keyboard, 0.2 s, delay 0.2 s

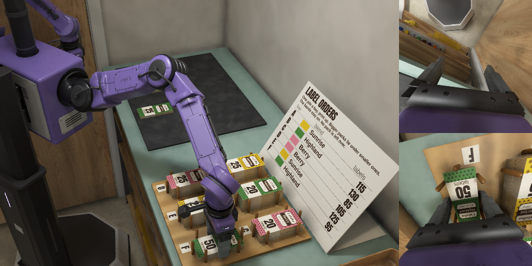R 48 936 734, 0 100 0, -33 0 94, 69. L -492 896 1523, 0 100 0, -64 0 77, 94. Base. Camera 1831, 0 62 79, 100 0 0

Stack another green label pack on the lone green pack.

R> a10 r33 w11
